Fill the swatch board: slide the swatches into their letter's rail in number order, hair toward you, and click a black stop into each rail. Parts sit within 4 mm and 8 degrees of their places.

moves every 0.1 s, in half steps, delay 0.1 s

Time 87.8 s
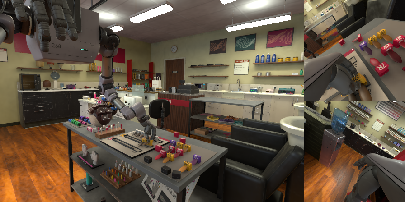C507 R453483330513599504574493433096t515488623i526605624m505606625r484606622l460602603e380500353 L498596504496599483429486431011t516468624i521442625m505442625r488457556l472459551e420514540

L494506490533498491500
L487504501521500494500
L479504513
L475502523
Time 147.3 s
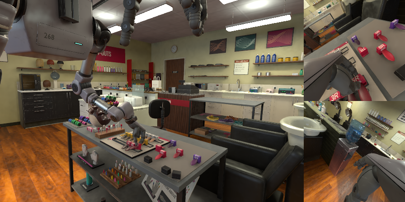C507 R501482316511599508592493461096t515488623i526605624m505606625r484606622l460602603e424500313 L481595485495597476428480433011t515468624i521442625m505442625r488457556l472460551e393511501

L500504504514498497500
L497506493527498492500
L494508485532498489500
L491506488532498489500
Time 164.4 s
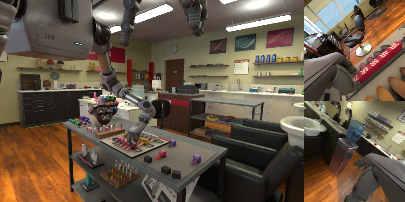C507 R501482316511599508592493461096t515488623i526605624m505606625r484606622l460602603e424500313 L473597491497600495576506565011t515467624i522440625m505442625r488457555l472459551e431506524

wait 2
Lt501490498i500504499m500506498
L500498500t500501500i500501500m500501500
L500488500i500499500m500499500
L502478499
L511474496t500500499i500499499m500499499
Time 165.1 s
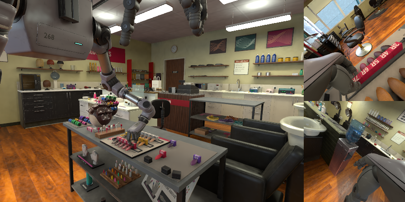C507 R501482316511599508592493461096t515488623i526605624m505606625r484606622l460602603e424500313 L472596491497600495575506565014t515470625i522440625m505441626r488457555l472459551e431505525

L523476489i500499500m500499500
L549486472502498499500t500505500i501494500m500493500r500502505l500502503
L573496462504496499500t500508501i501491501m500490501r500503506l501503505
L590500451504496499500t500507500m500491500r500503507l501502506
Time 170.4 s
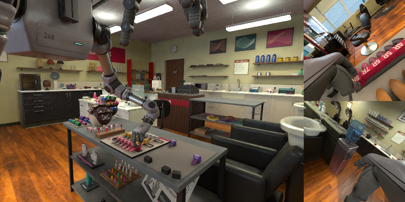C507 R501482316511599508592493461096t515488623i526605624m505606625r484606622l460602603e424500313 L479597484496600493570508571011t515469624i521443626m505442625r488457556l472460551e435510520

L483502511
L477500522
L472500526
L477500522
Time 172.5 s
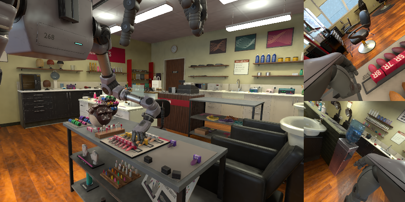C507 R501483316511599508592493461096t515488623i526605624m505606625r484606622l460602603e424500313 L483591476498600499571502571026t515475624i522434626m505434625r488458560l473461555e433512517

L564500410t500506500m500493500r500501505l500501504
L564500410t500502500r500501504
L564500412t500499500
L564500410
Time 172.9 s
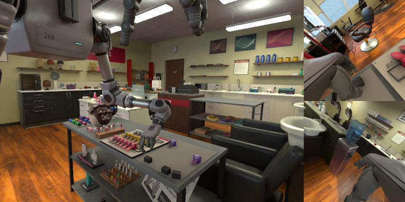C507 R501482316511599508592493461096t515488623i526605624m505606625r484606622l460602603e424500313 L497592456499600499571501570042t515482624i523425626m505425625r489460565l473462559e441523494

L565500410501502497500
L562500413
L556508420
L547518434
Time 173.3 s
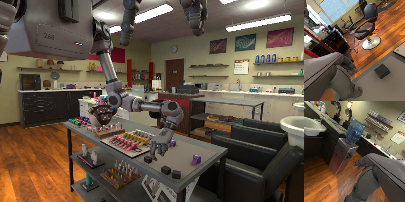C507 R501482316511599508592493461096t515488623i526605624m505606625r484606622l460602603e424500313 L510592437499600500572501570041t515481624i523425626m505425625r489460566l473462559e454525472

L535524452499502498500
L521522472
L508516488
L501510497
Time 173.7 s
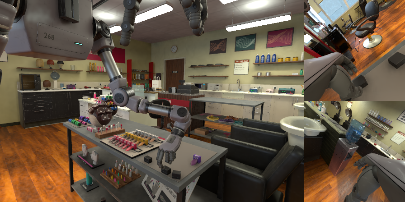C507 R501482316511599508592493461096t515488623i526605624m505606625r484606622l460602603e424500313 L517597428500600500573500569041t515481624i523425626m505425625r489460566l473462559e464522459

L500504500
hold
hold
hold
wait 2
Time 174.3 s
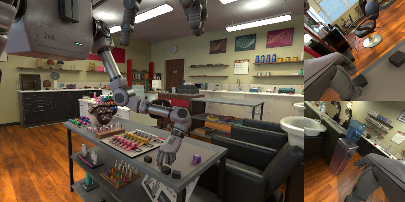C507 R501482316511599508592493461096t515488623i526605624m505606625r484606622l460602603e424500313 L517597428500600500573500569041t515481624i523425626m505425625r489460566l473462559e465521459

L501512502t500496500i500505499m500503500
L501524502503498501500t500495500i499507499m500504500
L501522502t500495500m500504500
L500512500500500500500t500496500i500504500m500504500
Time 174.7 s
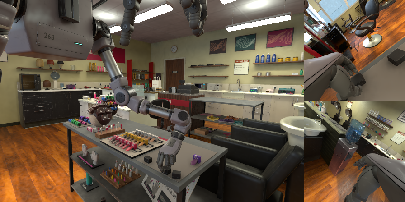C507 R501482316511599508592493461096t515488623i526605624m505606625r484606622l460602603e424500313 L517601428499600501572500569034t515478624i523430625m505428625r489460566l473462559e466521458

Lt500496500i500503500m500504500
L500502500t500496500i500503500m500504500
Lt500496500i500504500m500504500
Lt501500500i500499500m500504500
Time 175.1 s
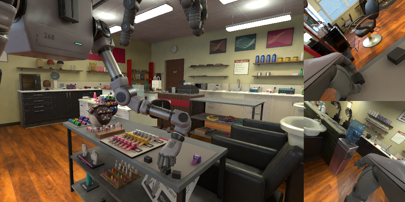C507 R501482316511599508592493461096t515488623i526605624m505606625r484606622l460602603e424500313 L517602428500600500572500569026t515474624i522434625m505433625r489460566l473462559e467520457

Lt500501500m500504500
L498498501t501492498i500503499m500502499
L498486501t502476493i499511497m500508496r500500498l500500498
L496470506t503464486i499518495m500514494r500500497
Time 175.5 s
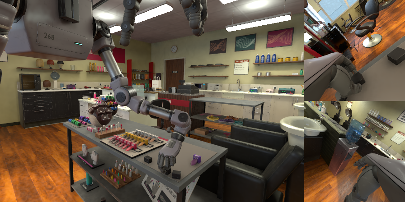C507 R501482316511599508592493461096t515488623i526605624m505606625r484606622l460602603e424500313 L517601428500600500572500569024t515473624i522434625m505434625r489460566l473462559e467520457

L487454522498500501500t504464484i498519494m500517492l500500497
L474446543495500504500r500500497
L456456567493498505500i498519493m500518492r500500497l500500498
L445472584491498506500l500500498
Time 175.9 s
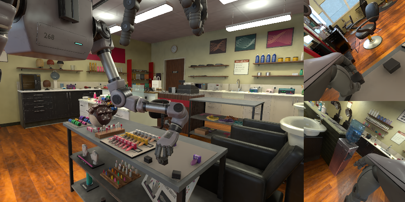C507 R501482316511599508592493461096t515488623i526605624m505606625r484606622l460602603e424500313 L513591434499600498572502569021t514470624i522434625m505434625r489460562l473462556e460523465

L437486596491500506500i498520493r500500497l500500498
L438496598490500506500
L439500595490498506500r500499497l500499498
L441502594490498506500
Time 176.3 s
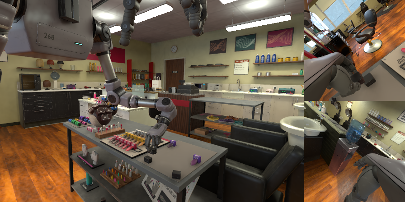C507 R501482316511599508592493461096t515488623i526605624m505606625r484606622l460602603e424500313 L500588454495600492571509570021t514470624i522434625m505434625r489460558l473462554e449523489

L437502596489500504500
L440504593491500504500r500499499l500499498
L445516584491498506500
L455526571493498505500
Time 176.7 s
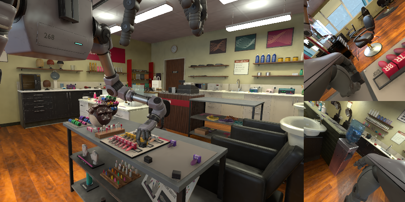C507 R501483316511599508592493461096t515488623i526605624m505606625r484606622l460602603e424500313 L486589474492599485570516569021t514470624i522434625m505434625r488458557l472461552e441513514

L467530552494500502500
L478528532496500501500
L490520513
L499510503
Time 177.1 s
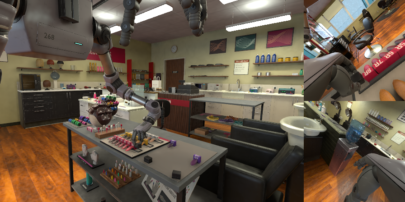C507 R501482316511599508592493461096t515488623i526605624m505606625r484606622l460602603e424500313 L480595484491598481569520569021t514470624i522434625m505434625r488458556l472460551e439509520

hold
hold
hold
L502506499508502503500
L504510499512502508500
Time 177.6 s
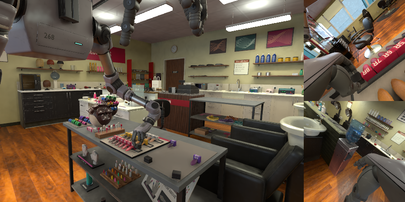C507 R501482316511599508592493461096t515488623i526605624m505606625r484606622l460602603e424500313 L480596484490598481570520569021t514470624i522434625m505434625r488458556l472460551e439510519

L502510499509500505500
L498506505505500502500
L497504510
L502504506502500499500
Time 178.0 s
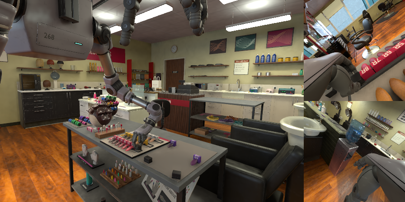C507 R501482316511599508592493461096t515488623i526605624m505606625r484606622l460602603e424500313 L480598485487598487569518570021t514470624i522434625m505434625r488458556l472460551e440512516

L502506499509500494500
L498506494518500491500
L499506492521500487500t506466485i498521492r500499499l500499500
L500508494519500488500
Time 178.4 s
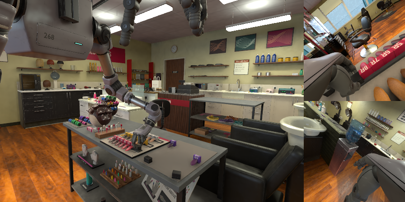C507 R501482316511599508592493461096t515488623i526605624m505606625r484606622l460602603e424500313 L480599485490599494570512571021t514470624i522434625m505434625r488458556l472460551e437513515

L499512496512500493500
L499516498
L500516500
Lt504465484i498519494m500517493
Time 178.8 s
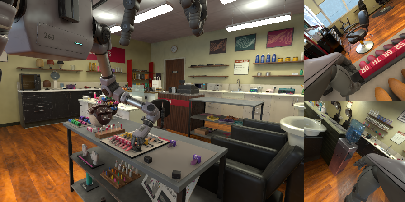C507 R501482316511599508592493461096t515488623i526605624m505606625r484606622l460602603e424500313 L480600484495600503570501571021t515470624i522434625m505434625r488457555l472460551e434514513

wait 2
L500508500
L499502498
L500498500
L500498500
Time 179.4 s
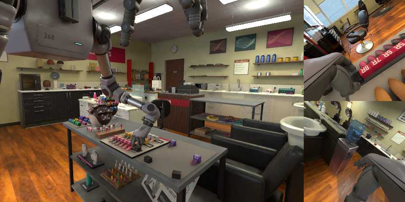C507 R501483316511599508592493461096t515488623i526605624m505606625r484606622l460602603e424500313 L480600484495600503570501571021t515470624i522434625m505434625r488457555l472460551e434514513

L500498500
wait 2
L500500500t502481494i499510497m500509497
Lt501500500i500501500m500501500
Lt500501500i500499500m500499500
L500498500
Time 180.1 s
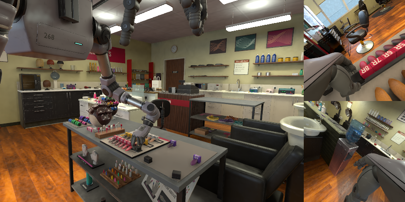C507 R501482316511599508592493461096t515488623i526605624m505606625r484606622l460602603e424500313 L480600484495600503570502571023t515472624i522433626m505433625r488457555l472460551e434514514

L500486500t500500499i500499500m500499500
L502474499i500499500m500499500
L507466491500498500500t500504500i500495500m500495500r500500501
L517464478500494500500t500509501i501493500m500492500r500502505l500502504
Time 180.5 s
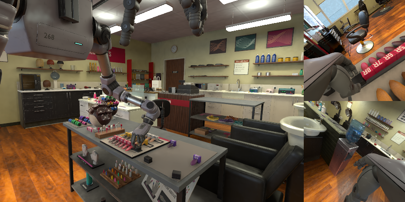C507 R501482316511599508592493461096t515488623i526605624m505606625r484606622l460602603e424500313 L480596484495600503570501571026t515473624i522432626m505432625r488457555l472460551e433513516

L534476454500490500500r500503506l500501504
L551490433499486498500m500497500r500503507l500501504
L561498416497484499500r500501506l500501504
L564500412499482498500l500501504
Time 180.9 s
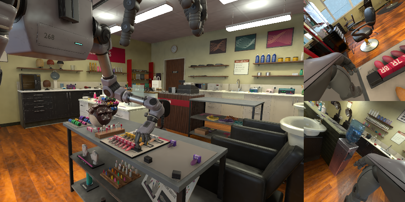C507 R501482316511599508592493461096t515488623i526605624m505606625r484606622l460602603e424500313 L488591472496600502564501577041t515481625i523425626m505425625r489460562l473461555e436515512

L567500409499482498500l500501503
L567500407499482496500r500500501l500501502
L565500410499480496500
L567500409500480496500
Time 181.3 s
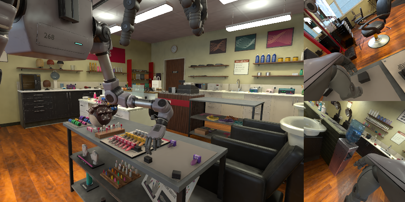C507 R501482316511599508592493461096t515488623i526605624m505606625r484606622l460602603e424500313 L503592453497600501553501585042t515482625i523425626m505425625r489460566l473462559e444523493

L565500410501482497500
L567498409499482498500
L564498412499482496500
L560502418500482496500
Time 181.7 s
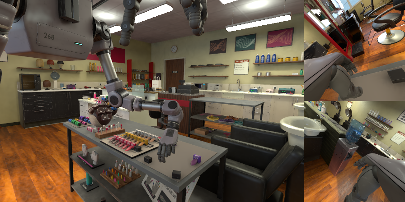C507 R501482316511599508592493461096t515488623i526605624m505606625r484606622l460602603e424500313 L517591433498600500540501592042t515482625i523425626m505425625r489460566l473463559e455525474

L548510432500486496500
L537518451499490498500
L521524472499494498500
L508522488
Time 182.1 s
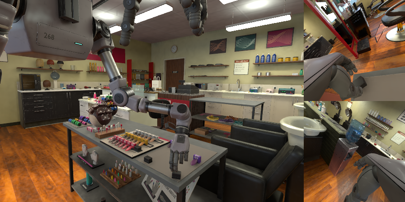C507 R501482316511599508592493461096t515488623i526605624m505606625r484606622l460602603e424500313 L527594420499600500531500595042t515482625i523425626m505425625r489460566l473463559e464522460

L501516497
L500510500
hold
hold
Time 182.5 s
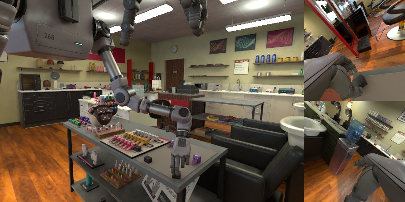C507 R501482316511599508592493461096t515488623i526605624m505606625r484606622l460602603e424500313 L528597419500600500531500595042t515482625i523425626m505425625r489460566l473463559e466521458

hold
L501512502t500497500i500503500m500502500
L503524503498498501500t500494500i499506500m500505500
L503522501i499506500m500505500
L503512501500500500500t500495500i499506500m500505500
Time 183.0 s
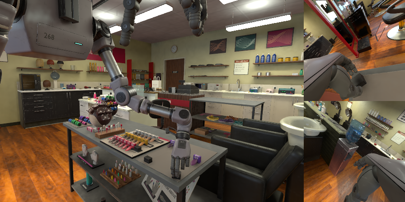C507 R501482316511599508592493461096t515488623i526605624m505606625r484606622l460602603e424500313 L528600419500600500530500595037t515479625i523428626m505427625r489460566l473463559e467520458

Lt500495500i499507500m500505500
Lt500495500i499507500m500505500
L500500500t500495500i499507500m500505500
Lt501500499i500502499m500505500
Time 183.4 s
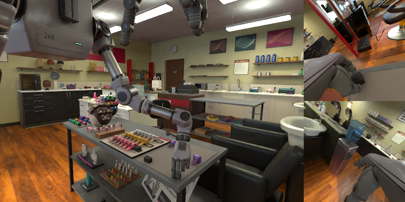C507 R501482316511599508592493461096t515488623i526605624m505606625r484606622l460602603e424500313 L528602419500600500530500595025t514474625i522435626m505433625r489460566l473463559e468520457

Lt501491498i499507498m500503499
L499498503t503476493i499513496m500509496r500499498l500499498
L498486507t504463485i498519493m500514493r500500497l500500497
L493470516498502501500t505460483i498521492m500516492
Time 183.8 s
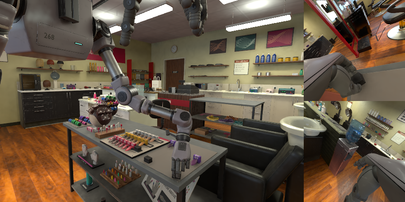C507 R501482316511599508592493461096t515488623i526605624m505606625r484606622l460602603e424500313 L528601419500600500530500595023t514474625i522437626m505436625r489460565l473462559e468520458

L484454541496508501500i498522491m500517492r500500497l500500498
L475446568496512501500r500500497l500500498
L468454592494514502500l500500498
L463470603493516503500r500500497l500500498
